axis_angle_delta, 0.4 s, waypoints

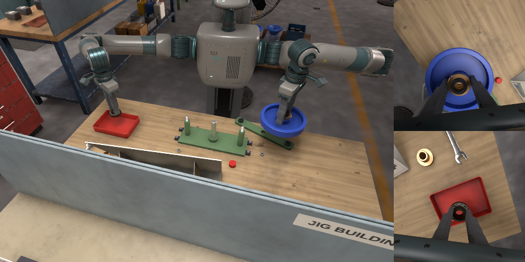R 462 -468 103, 0 0 -100, -60 -80 0, 31. L 501 253 194, 0 0 -100, 87 -50 0, 56. Base. Camera 1251 55 813, -70 -13 -70, -17 99 -1

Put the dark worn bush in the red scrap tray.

right position: 0.0 -0.3 -2.5; gripper: 2.1
left position: 0.0 0.0 0.2; gripper: 4.5
base: 0.0 0.0 0.0
